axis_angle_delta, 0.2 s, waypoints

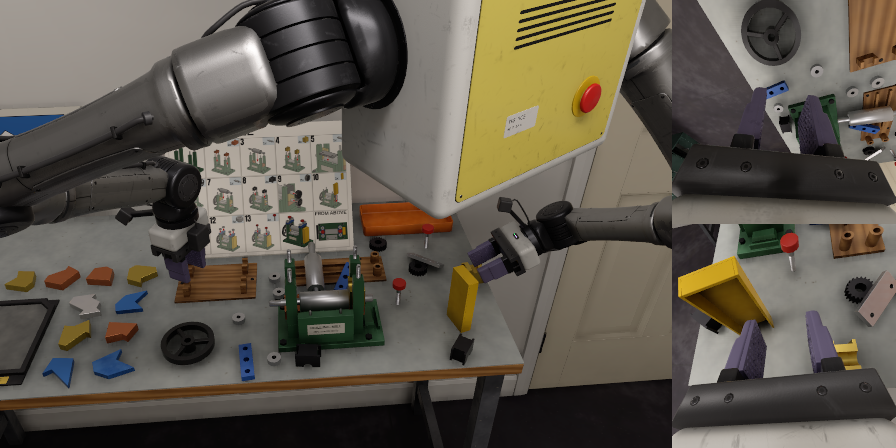R 141 -244 93, 39 80 -47, 90 -44 -1, 43. L 372 272 189, 0 0 -100, 48 -88 0, 35. Base. Camera -422 521 830, 66 -48 -57, -59 -81 -1

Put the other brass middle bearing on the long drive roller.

right position: 0.3 -0.2 0.0; rotation: -0.80 -0.41 0.43 9.2
left position: 0.0 0.0 0.0
base: 0.0 0.0 0.0
